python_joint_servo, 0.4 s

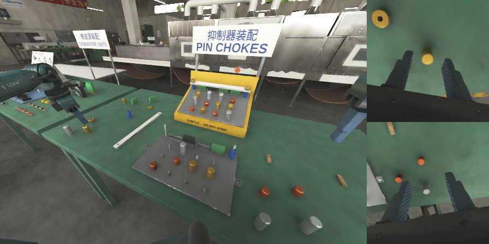R joints 141 70 -109 113 -62 111 62, 340 -330 1054, 0 0 -100, -29 -96 0, 50. L joints 110 62 -109 59 -75 86 -39, 533 512 922, 14 -10 -99, -57 -82 0, 44. Torso joints 280. Base. Head 6 34. Camera 117 9 1226, 82 8 -57, 10 -99 0
right.servo_j([2.464, 1.224, -1.895, 1.970, -1.083, 1.935, 1.087])
right.gripper.move(0.050)
left.servo_j([1.919, 1.075, -1.905, 1.031, -1.309, 1.500, -0.677])
left.gripper.move(0.044)
torso.move(0.280)
base.move(0.000, 0.000, 0.000)
head.move(0.101, 0.602)

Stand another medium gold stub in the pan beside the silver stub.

left.servo_j([1.860, 1.112, -1.909, 1.084, -1.316, 1.428, -0.668])
head.move(0.102, 0.602)
